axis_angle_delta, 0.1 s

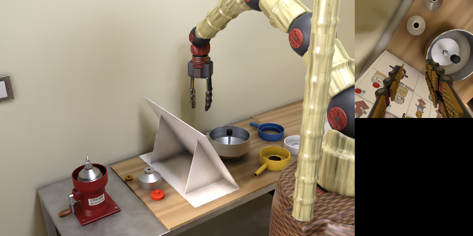R 773 23 1002, -1 1 -100, -71 -71 0, 46. Camera -569 737 1656, 82 -37 -43, -43 -90 -3

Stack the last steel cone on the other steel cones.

position: 2.2 -5.1 -3.9; rotation: -0.27 -0.18 -0.95 2.1
